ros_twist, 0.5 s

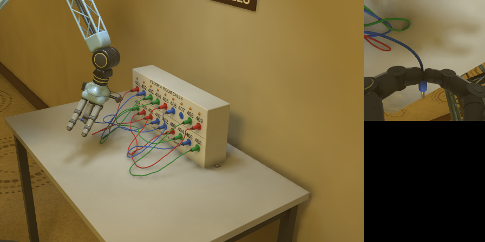R 511 -14 118, -25 12 -96, -62 -78 7, 0, tips 0 -15 157, 30 123 159, 0 8 160, -30 125 157. Base. Camera 136 -1589 888, 40 81 -43, 90 -43 3

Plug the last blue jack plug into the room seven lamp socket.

twist: {linear: {x: 0.062, y: -0.085, z: 0.055}, angular: {x: -0.01, y: 0.00, z: -1.03}}
gripper: {position: 0.000}
thumb: {thumb_x: 0.000, thumb_y: 0.000, thumb_z: 0.000}
index: {index_x: 0.000, index_y: 0.000, index_z: 0.000}
middle: {middle_x: 0.000, middle_y: 0.000, middle_z: 0.000}
ring: {ring_x: 0.000, ring_y: 0.000, ring_z: 0.000}
cmd_vel: {linear: {x: 0.000, y: 0.000}, angular: {z: 0.000}}
